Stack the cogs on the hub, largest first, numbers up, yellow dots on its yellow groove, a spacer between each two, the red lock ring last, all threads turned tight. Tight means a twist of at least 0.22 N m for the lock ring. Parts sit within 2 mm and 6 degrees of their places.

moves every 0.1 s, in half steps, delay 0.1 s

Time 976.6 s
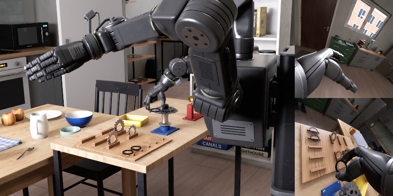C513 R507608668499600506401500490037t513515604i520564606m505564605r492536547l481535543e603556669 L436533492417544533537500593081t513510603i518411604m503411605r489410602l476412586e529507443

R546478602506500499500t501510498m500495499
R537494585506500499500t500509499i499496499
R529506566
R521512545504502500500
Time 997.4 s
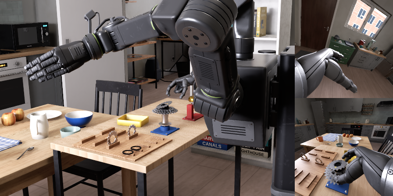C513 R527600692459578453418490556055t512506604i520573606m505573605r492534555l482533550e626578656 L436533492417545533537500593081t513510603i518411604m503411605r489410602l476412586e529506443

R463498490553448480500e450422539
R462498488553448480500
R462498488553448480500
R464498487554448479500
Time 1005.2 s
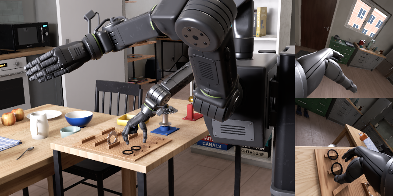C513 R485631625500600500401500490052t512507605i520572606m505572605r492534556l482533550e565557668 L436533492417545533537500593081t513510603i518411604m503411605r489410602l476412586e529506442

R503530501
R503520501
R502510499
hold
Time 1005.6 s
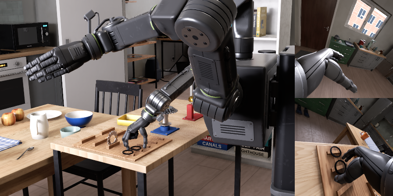C513 R485635625500600500401500490052t512507605i520572606m505572605r492534556l482533550e564560668 L436533492417545533537500593081t513510603i518411604m503411605r489410602l476412586e529506442

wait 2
Rt500503500i500498500m500497500
Rt500505500i500496500m500495500
Ri500496500
Rt500505500i500496500m500495500
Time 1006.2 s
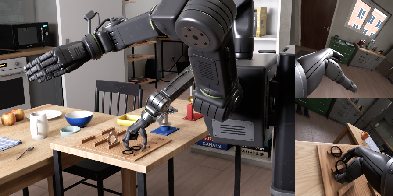C513 R485636625500600500401500490044t512511605i520569606m505568605r492534556l482533550e564560668 L436533492417545533537500593081t513510603i518411604m503411605r489410602l476412586e529506442

Rt500504500i500495500m500496500
Rt500501500i500499500m500499500
Rt501508499i500496499m500497499r500500498
Rt501515498i499494499m500494499l501500498
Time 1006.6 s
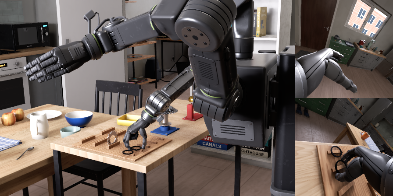C513 R485636625500600500401500490040t513513605i520566605m505565605r492534556l482533550e564560668 L436533492417545533537500593081t513510603i518411604m503411605r489410602l476412586e529506442

Rt501518497i499492499m500492498r500500497
Rt501518496i499490499m500490498
Rr500500498l501500498
Rt501515497i499491499r500500498
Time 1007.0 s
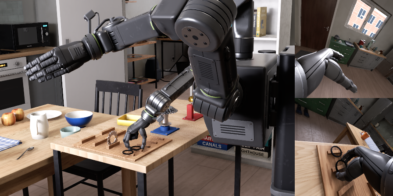C513 R485636625500600500401500490037t513515604i520565605m505565605r492534553l482533548e564560668 L436533492417545533537500593081t513510603i518411604m503411605r489410602l476412586e529506442

Rt500513498i499493499m500492499r500500498l500500498
Rt500511498i500494499m500493499r500500498l500500498
Rt500509499i500495499m500495499r500500498
R501492502t500508499i500496499r500500498l500500498
R502482504t500507499i499497500m500496499r500501498l500501499
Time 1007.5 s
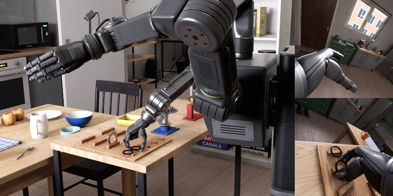C513 R485636625500600500401500490037t512514605i520564605m505564605r492533550l482533545e564560668 L436533492417545533537500593081t513510603i518411604m503411605r489410602l476412586e529506442

R507462514i499498500r500501499
R517442529502500499500r500501500
R528428555t501508499i500496499r499501500
R538424575504500500500t501509499m500495499
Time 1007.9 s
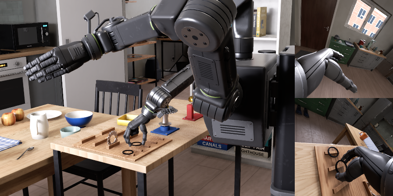C513 R487629628500600501401500490038t512514605i520565606m505565605r492534549l482534544e570556669 L436533492417545533537500593081t513510603i518411604m503411605r489410602l476412586e529506442

R548432593504500500500t501510499r500501499l500501499e595470510
R550440602504500500500e598482506
R553446608504500500500i499496500m500494499r500501499
R555448611506500499500r500501499
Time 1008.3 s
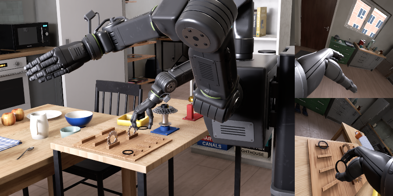C513 R493619641500600503401500490038t513514605i520564605m505565605r492535548l482535543e583552670 L436533492417545533537500593081t513510603i518411604m503411605r489410602l476412586e529507443

R555450611507500501500
R555450611506500499500t500508499m500495499
R555452611506500499500i500497500m500496499
R555460611506500499500t500507499r500500501l500499501
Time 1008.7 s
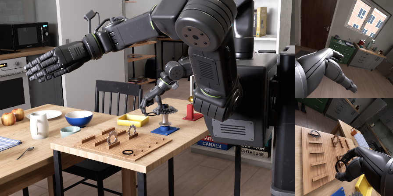C513 R503610661499600506401500490038t513514605i520564606m505564606r492536547l482535543e599554669 L436533492417544533537500593081t513510603i518411604m503411605r489410602l476412586e529506442

R553470608506500499500t500506499r500499501
R548482599506500499500i500497499m500496499r500499502l500499502
R540496583506500499500t500506499i500498499
R532506562506500499500t500507499
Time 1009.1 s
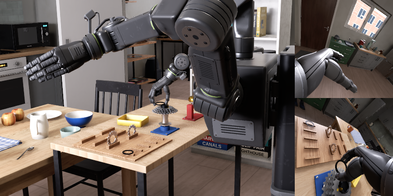C513 R512604680500600509401501490038t513514605i520564606m505564605r492535549l482534544e608557667 L436533492417544533537500593081t513510603i518411604m503411605r489410602l476412586e529506442

R523512544t500510499i499496500m500495499
R516510530t501513498i499495500m500494498r500501499l500501499
R508506516i499494500m500493498r500501498
Ri500495499l500501498
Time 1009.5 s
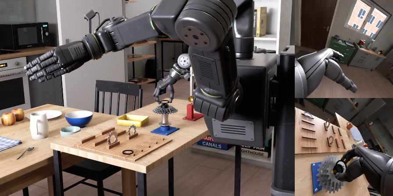C513 R516606690500599511401501490037t513514605i520564606m505564605r492536549l481534545e610558667 L436533492417545533537500593081t513510603i518411604m503411605r489410602l476412586e529506443

Rt500511498m500494498
Rt500509499i500496500m500495499
Ri499497500
hold
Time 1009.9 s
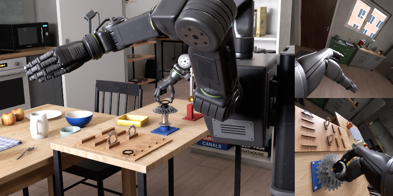C513 R517606690500599511401501490038t513514605i520564606m505564605r492536548l481535543e610558667 L436533492417545533537500593081t513510603i518411604m503411605r489410602l476412586e529506443

Rt500509499
R501498497t500508499i500497499m500495499
Rt500507499m500496499l501500501
Rr500500501l501499501
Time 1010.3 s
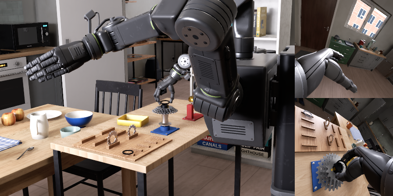C513 R517606690500599511401501490038t512514605i520564605m505564605r492536548l481535543e610558667 L436533492417545533537500593081t513510603i518411604m503411605r489410602l476412586e529506443

R501498497t500509499m500495499
Rt501511499i500496500m500494499r499500500
Rt501511498m500494498l500501499
Rr500500499
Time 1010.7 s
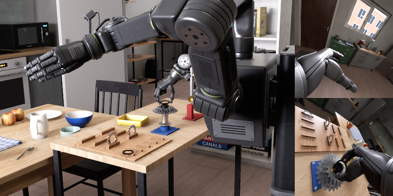C513 R517606690500599511401501490038t512514605i520564605m505564605r492536548l482534544e610558667 L436533492417545533537500593081t513510603i518411604m503411605r489410602l476412586e529506443

Rt500509498
Rt500508499m500495499
hold
Rt501510499i499496499
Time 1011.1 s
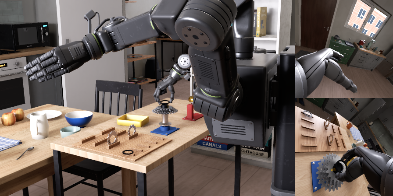C513 R516606690500599511401501490038t513514604i520564606m505564605r492536548l482535543e610558667 L436533492417545533537500593081t513510603i518411604m503411605r489410602l476412586e529506443

hold
hold
R501502497
R501504497t500511499m500494499
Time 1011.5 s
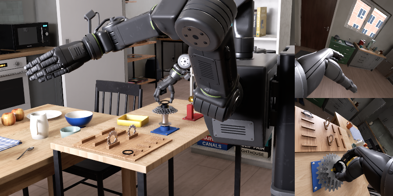C513 R516606690500599511401501490038t513514605i520564605m505564605r492536548l482535543e610558667 L436533492417545533537500593081t513510603i518411604m503411605r489410602l476412586e529506443

R501506497498500501500t500511498
R501508497
R502508499t500510498
R502506499
